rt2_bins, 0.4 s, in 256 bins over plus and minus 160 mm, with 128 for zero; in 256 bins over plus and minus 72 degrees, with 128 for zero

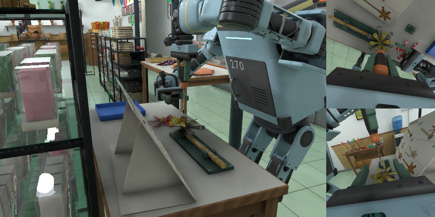R 379 -60 151, 2 100 0, 100 -2 1, 70. L 381 3 252, 2 1 -100, 21 -98 0, 29. Base. Camera 800 932 432, -32 -90 -29, -94 34 -2

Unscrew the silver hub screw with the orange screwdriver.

0 128 128 128 128 128 128 93 127 125 128 129 129 41 255 128 128 128
